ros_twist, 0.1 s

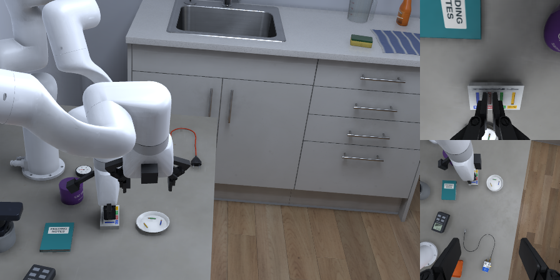R 383 -138 1089, -1 35 -94, 100 8 1, 89. L 280 88 838, 0 1 -100, -7 100 1, 8. Camera 401 -1117 1787, 9 85 -51, 100 -7 7

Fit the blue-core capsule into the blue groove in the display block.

right_twist: {linear: {x: 0.000, y: 0.001, z: 0.000}, angular: {x: 0.00, y: 0.00, z: 0.00}}
right_gripper: {position: 0.089}
left_twist: {linear: {x: 0.001, y: 0.000, z: 0.023}, angular: {x: 0.00, y: 0.00, z: 0.00}}
left_gripper: {position: 0.018}
